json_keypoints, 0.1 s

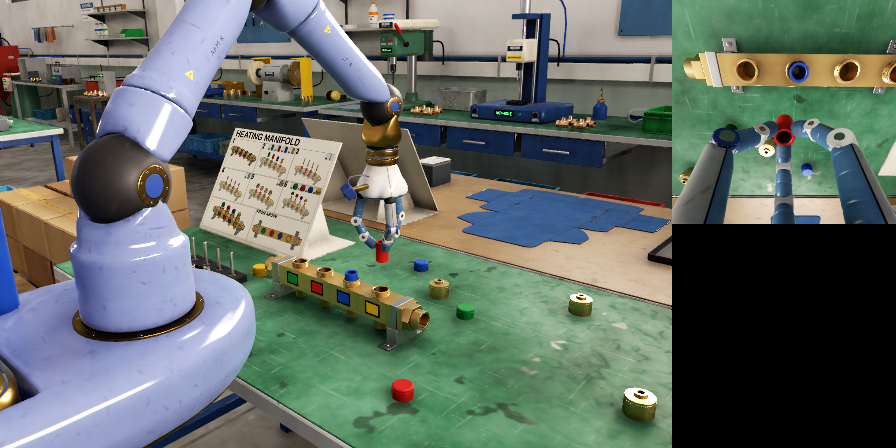R 550 9 140, 1 0 -100, 50 86 1, 18, tips 0 -16 146, 15 9 146, -15 8 146. Base. Camera -260 -666 506, 68 67 -30, 69 -72 -3
{"arm": {"points": [548.9, 8.6, 259.7, 540.2, -7.3, 139.6, 559.3, 25.5, 139.9], "thumb": [0.0, -16.5, 146.1], "index": [14.8, 8.9, 145.7], "middle": [-14.9, 8.3, 146.1]}, "base": [0.0, 0.0, 0.000]}

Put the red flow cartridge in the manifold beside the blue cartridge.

{"arm": {"points": [544.3, 7.6, 263.9, 538.3, -2.1, 143.9, 549.8, 17.7, 143.9], "thumb": [0.0, -4.9, 140.4], "index": [0.9, 0.4, 137.8], "middle": [0.0, 0.1, 137.7]}, "base": [0.1, 0.1, 0.000]}
